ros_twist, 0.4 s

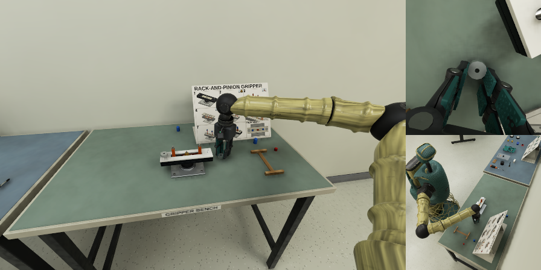R 688 -259 28, 0 0 -100, 79 62 0, 26. Head -14 32. Camera 137 -23 487, 82 -21 -53, -24 -97 0

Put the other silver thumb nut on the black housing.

twist: {linear: {x: 0.001, y: 0.000, z: 0.048}, angular: {x: 0.00, y: 0.00, z: 0.00}}
gripper: {position: 0.001}
head: {pan: 0.00, tilt: 0.00}
